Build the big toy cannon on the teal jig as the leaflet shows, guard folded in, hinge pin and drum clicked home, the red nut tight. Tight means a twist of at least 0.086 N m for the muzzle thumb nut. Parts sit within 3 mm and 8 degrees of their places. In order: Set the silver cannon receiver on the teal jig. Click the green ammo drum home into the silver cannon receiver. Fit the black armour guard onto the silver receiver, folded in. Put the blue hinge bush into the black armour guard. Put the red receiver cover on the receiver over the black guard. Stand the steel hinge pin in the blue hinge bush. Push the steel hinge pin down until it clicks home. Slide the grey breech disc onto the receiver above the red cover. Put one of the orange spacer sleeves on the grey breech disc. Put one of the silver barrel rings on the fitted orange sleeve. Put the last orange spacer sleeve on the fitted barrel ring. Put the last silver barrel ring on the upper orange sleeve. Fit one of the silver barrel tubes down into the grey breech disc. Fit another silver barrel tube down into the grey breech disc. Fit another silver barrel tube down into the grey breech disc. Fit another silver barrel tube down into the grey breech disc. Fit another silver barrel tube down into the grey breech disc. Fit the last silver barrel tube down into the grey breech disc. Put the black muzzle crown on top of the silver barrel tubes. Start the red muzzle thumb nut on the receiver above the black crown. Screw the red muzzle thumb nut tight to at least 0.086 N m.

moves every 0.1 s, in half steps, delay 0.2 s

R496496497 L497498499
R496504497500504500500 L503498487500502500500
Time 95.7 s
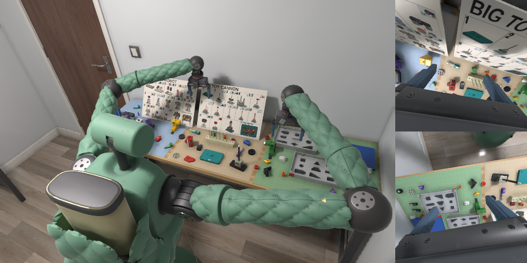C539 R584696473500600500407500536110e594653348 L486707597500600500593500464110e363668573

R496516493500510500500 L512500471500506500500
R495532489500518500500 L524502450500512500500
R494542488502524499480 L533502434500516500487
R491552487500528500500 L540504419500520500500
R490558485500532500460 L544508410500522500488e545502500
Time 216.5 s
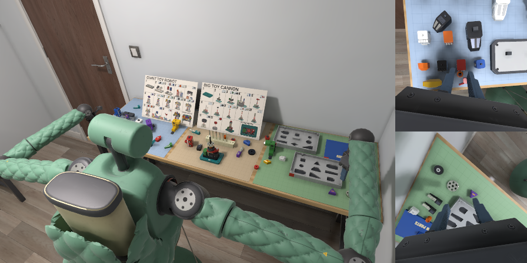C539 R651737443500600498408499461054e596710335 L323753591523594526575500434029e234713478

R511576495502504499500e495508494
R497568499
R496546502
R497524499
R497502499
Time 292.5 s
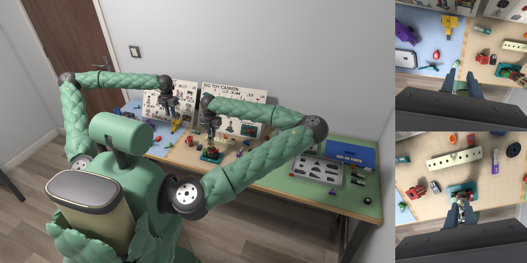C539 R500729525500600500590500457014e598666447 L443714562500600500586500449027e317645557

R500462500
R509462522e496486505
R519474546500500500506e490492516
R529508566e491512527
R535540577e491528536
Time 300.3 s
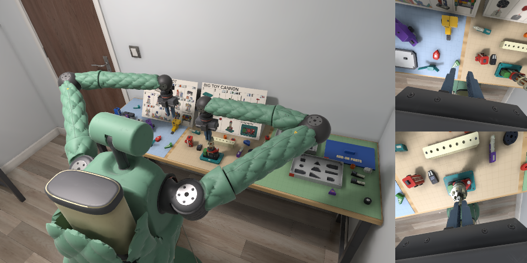C539 R495725516500600500590500456005e598663444 L443714562500600500586500449027e317645557

R497508499
R499508498
R499508498
R499506498
hold
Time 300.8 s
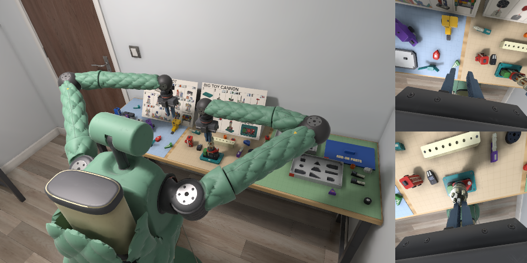C539 R495728516500600500590500456005e599665445 L443714562500600500586500449027e317645557

hold
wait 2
R499498498500500500510
R499498498500500500509
hold
hold
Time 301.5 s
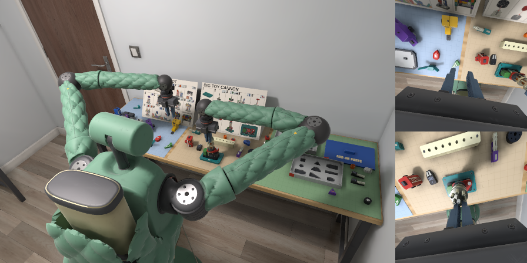C539 R495729516500600500590500456005e599665445 L443714562500600500586500449027e317645557

hold
hold
R502486499
R504468500e501484493
R516450501502502499500
R534438505500504500500
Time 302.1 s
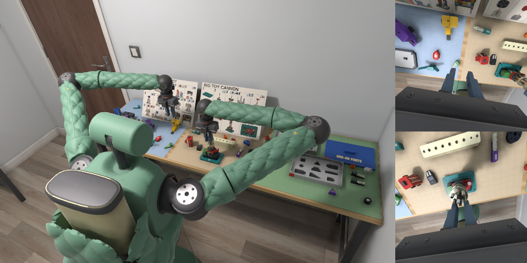C539 R496728516500600500590500456014e599665444 L443714562500600500586500449027e317645557

R561454509500508500508
R585486513500510500500
R599518514500512500516e528534441
R600536516500514500500e525536444
R599540517500514500524e522540451
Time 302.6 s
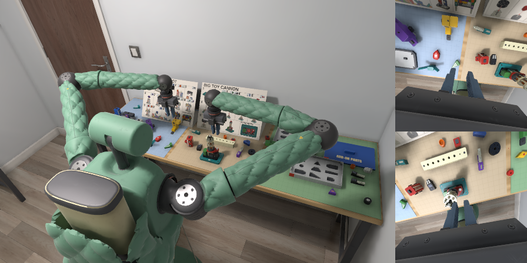C539 R509718518500600501587500451014e602664433 L443714562500600500586500449027e317645557

R598542515500512500500e517540458
R596542516501512497508e516536461
R598544515501512497500e513534464
R590546514500512500509e509530473
R586556515500512500500
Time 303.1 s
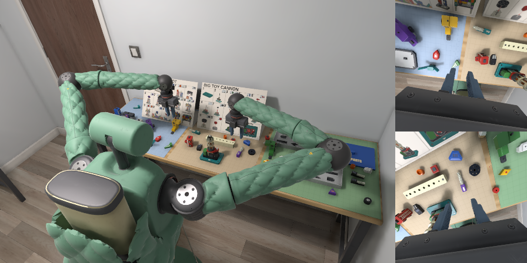C539 R537730521500600500581501441046e608674417 L443714562500600500586500449027e317645557

R562566511502508499500
R531580504
R507576501e499522516
R497560499
R496534500
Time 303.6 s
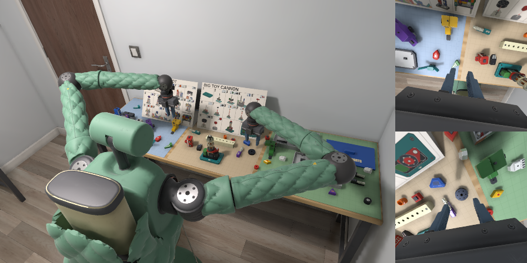C539 R556747524499600500576501435055e610683410 L443714562500600500586500449027e317645557

R497512499
hold
hold
R497496499
hold
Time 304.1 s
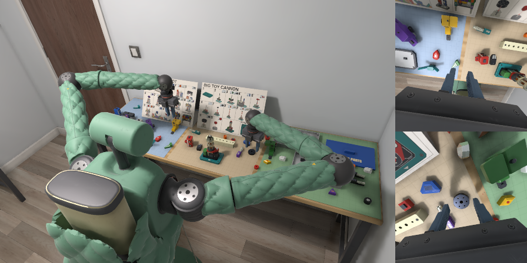C539 R556756524500600501576501435055e610685411 L443714562500600500586500449027e317645557

hold
R497496499
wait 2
R496506497499502498500
R494514496
R495520496
R498524496
R499522498
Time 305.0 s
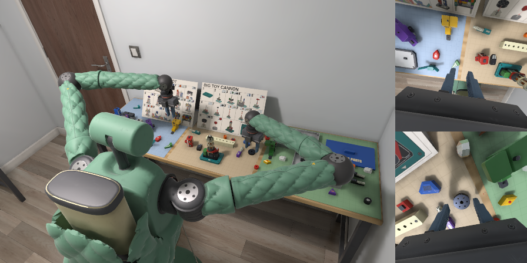C539 R555758524500600500575500434055e610685411 L443714562500600500586500449027e317645557

R497514499
R497506499
hold
hold
R497496499500500500460
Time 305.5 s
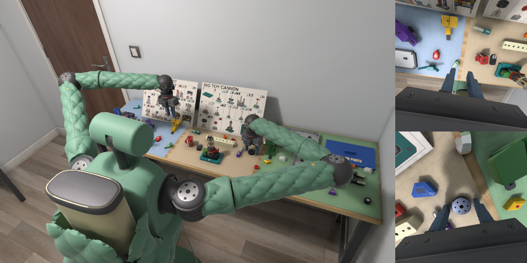C539 R555764524500600500575500434055e610687412 L443714562500600500586500449027e317645557

R497496499500500500460
R497496499500500500460
R499498498499500498460
R499498498499500498490
R497498499500500500490
R497494499500500500490
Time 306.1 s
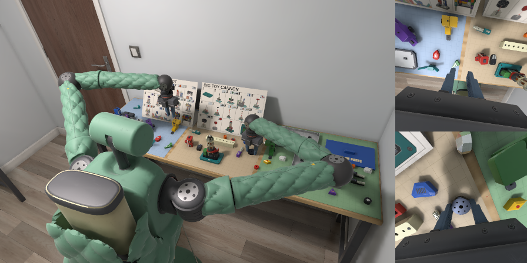C539 R555764524500600500575500434041e610687412 L443714562500600500586500449027e317645557

R499480498
R497462499
R497440499e499482503
R497420499e497472504
R495408498e497472504
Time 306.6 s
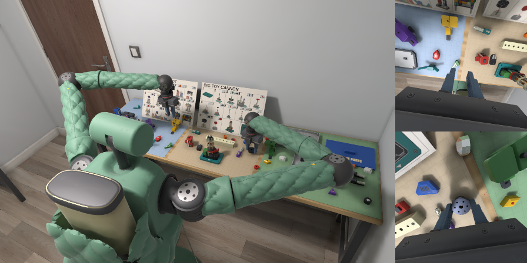C539 R555759524500600500575499434041e610686412 L443714562500600500586500449027e317645557

R490404498e496472506
R467412497500502500500e491468522
R439428495500504500500
R418442493500506500500
R406454492498508501500
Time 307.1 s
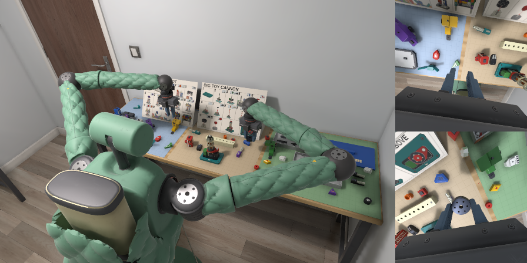C539 R550736523501600500575500433041e609678411 L443714562500600500586500449027e317645557

R402460489498508501500e484470557
R403462491500508500500e481466559
R403460491500508500500e478466563
R405460490500506500500e475466565
R405460490500506500500e471464566
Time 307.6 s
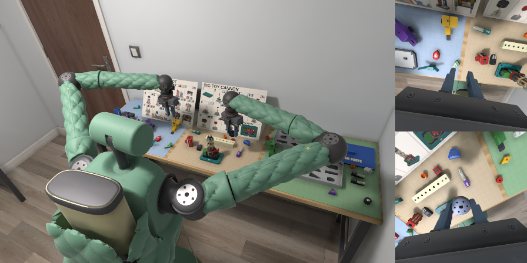C539 R526724522501600500569499428041e606670423 L443714562500600500586500449027e317645557

R405464490498508501500e469466567
R413472493499506503500e469472563
R429486493501504502500e472482555
R453506492500504500500e482496540
R478520496e491508527
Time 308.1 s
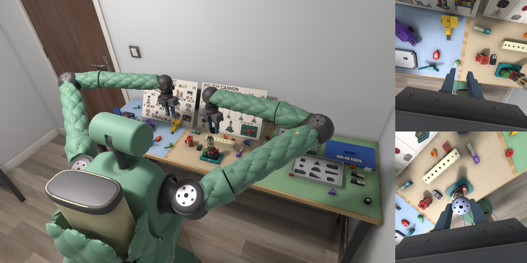C539 R502716521500600500565499424041e599659440 L443714562500600500586500449027e318645557

R495514498
R499504498
hold
hold
hold
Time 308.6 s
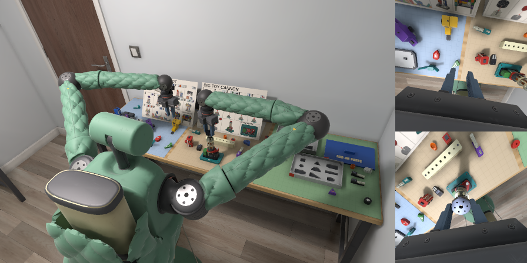C539 R497719521500600499564499423041e597659445 L443714562500600500586500449027e318645557

hold
R501498497
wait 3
R499498498500504500500
R501502497503508501500
R501504497503510501500
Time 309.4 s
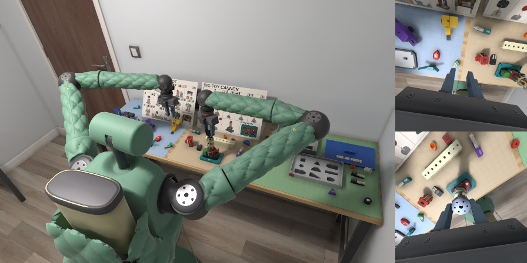C539 R497719520500600499564499423041e597659445 L443714562500600500586500449027e317645557

R500502496500508500500
R498502496500504500500
R499504498
R499508498
R499510498
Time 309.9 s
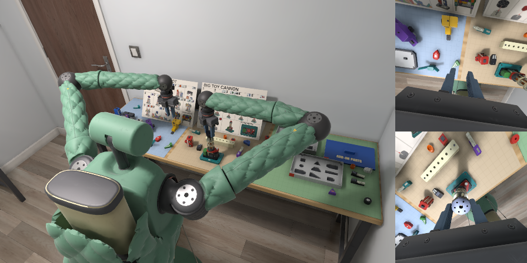C539 R498721520500600500559500419041e597660444 L443714562500600500586500449027e317645557

R499510498
R499508498
R499506498
R499508498
R499508498
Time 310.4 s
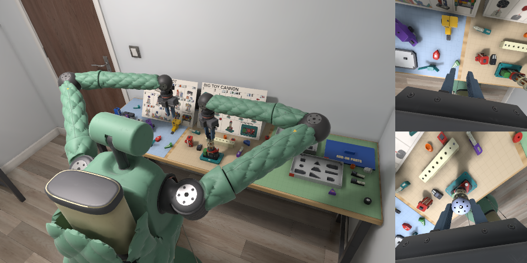C539 R498724520500600500559500419041e598661444 L443714562500600500586500449027e317645557

R499508498
R499508498
R499510498e497504508
R499508498
R499506498
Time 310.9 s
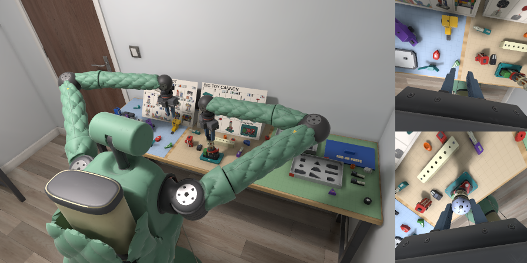C539 R498727520500600501559500419041e598663445 L443714562500600500586500449027e317645557

R499498498
hold
hold
hold
hold
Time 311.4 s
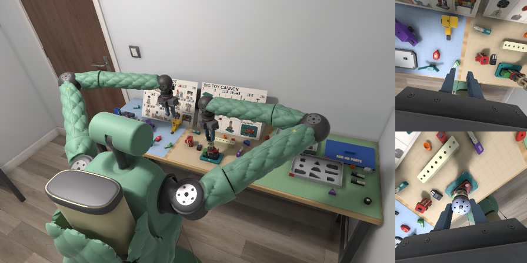C539 R498727520500600500559500419041e598662445 L443714562500600500586500449027e318645557

hold
R499498498500500500511
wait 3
R499496498
R499482498
R501464497
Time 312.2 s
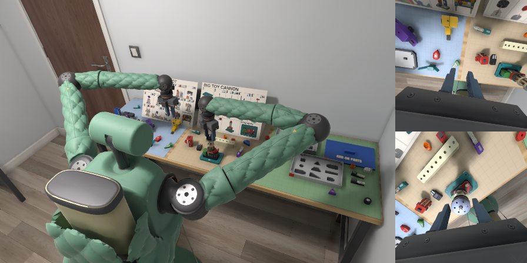C539 R498727520500600500559500419052e598662445 L443714562500600500586500449027e317645557

R518454491500498500500
R540452482500496500497
R563478470500494500500e531516433
R582514463500490500496e537534418
R588538462500490500500e537548414
